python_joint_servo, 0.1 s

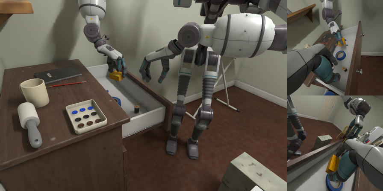R joints 28 110 -60 117 -7 34 52, 333 -491 169, 3 14 -99, 37 92 14, 43, tips 22 14 153, 22 100 154, 8 56 78. L joints 97 15 -96 110 73 -46 2, 456 -266 226, -3 -6 -100, 9 99 -6, 34, tips 21 -28 153, 30 -81 155, 6 -83 154. Torso joints 486. Camera 1162 -179 557, -84 -16 -52, -21 98 4
right.servo_j([0.486, 1.915, -1.056, 2.037, -0.121, 0.597, 0.913])
right.gripper.move(0.043)
right.move_thumb(0.022, 0.014, 0.153)
right.move_index(0.022, 0.100, 0.154)
right.move_middle(0.008, 0.056, 0.078)
left.servo_j([1.687, 0.259, -1.670, 1.923, 1.270, -0.802, 0.037])
left.gripper.move(0.034)
left.move_thumb(0.021, -0.028, 0.153)
left.move_index(0.030, -0.081, 0.155)
left.move_middle(0.006, -0.083, 0.154)
torso.move(0.486)

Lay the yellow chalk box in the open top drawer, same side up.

right.servo_j([0.456, 1.877, -1.060, 2.026, -0.164, 0.573, 0.880])
right.gripper.move(0.028)
right.move_thumb(0.022, 0.025, 0.152)
right.move_index(0.023, 0.089, 0.153)
left.servo_j([1.688, 0.277, -1.709, 1.998, 1.203, -0.799, -0.033])
left.gripper.move(0.025)
left.move_thumb(0.021, -0.032, 0.153)
left.move_index(0.030, -0.075, 0.155)
left.move_middle(0.006, -0.078, 0.154)
